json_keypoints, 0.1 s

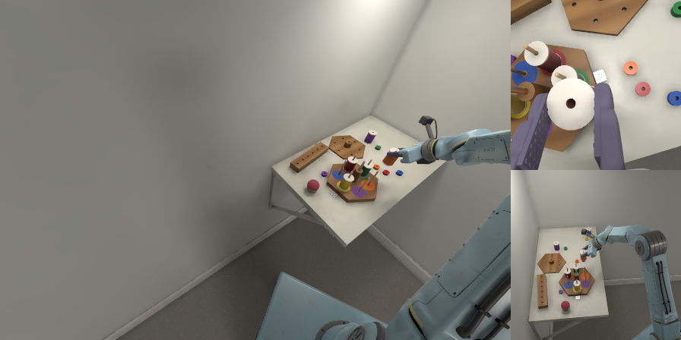R 685 -26 173, 48 54 -69, 76 -65 2, 36. Base. Camera 10 218 656, 59 28 -76, 43 -90 0
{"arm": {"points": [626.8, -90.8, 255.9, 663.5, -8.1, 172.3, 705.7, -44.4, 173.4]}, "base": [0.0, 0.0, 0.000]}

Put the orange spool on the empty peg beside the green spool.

{"arm": {"points": [600.5, -78.3, 269.5, 629.3, 5.9, 185.7, 668.0, -19.7, 186.2]}}
